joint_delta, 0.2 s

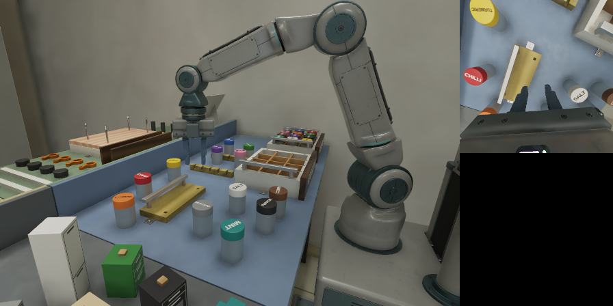R joints -27 19 -17 96 6 67 72, 535 115 135, -1 -1 -100, -89 -45 1, 34. Torso joints 366. Base. Camera 181 673 363, 38 -87 -30, -91 -41 2

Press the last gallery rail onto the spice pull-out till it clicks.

R467550465432533520590500 B500500500
